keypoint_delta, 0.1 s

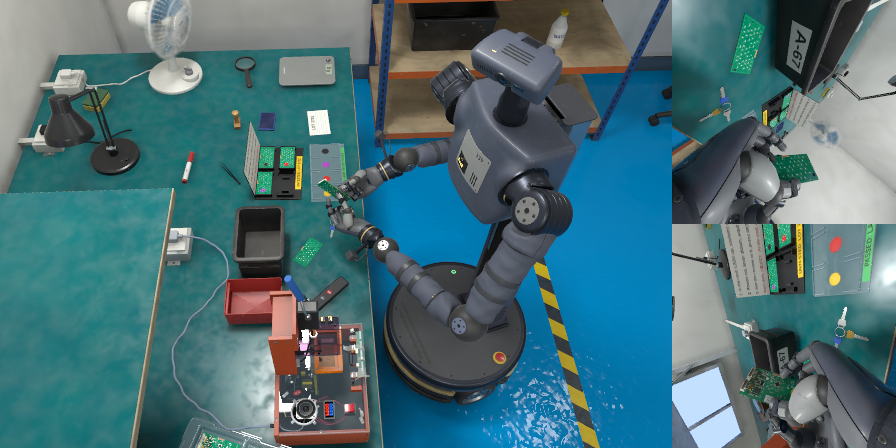R 2 1345 1107, -73 -19 -65, -49 82 31, 19, tips 15 24 124, 16 70 125, 7 45 63, -10 43 56, -22 42 51. L -11 1348 1074, -42 -50 75, 49 -83 -28, 27, tips 15 -17 124, 15 -76 125, 6 -43 74, -10 -41 66, -21 -39 59. Base. Camera 1542, 0 81 59, 100 0 0

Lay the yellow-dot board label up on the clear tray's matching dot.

R505498514491513505506488496t501511497i501489497m500500500r500500500l500500500 L490502468507507508508499503t500500500i500500500m500500500r500500500l500500500 B500500500
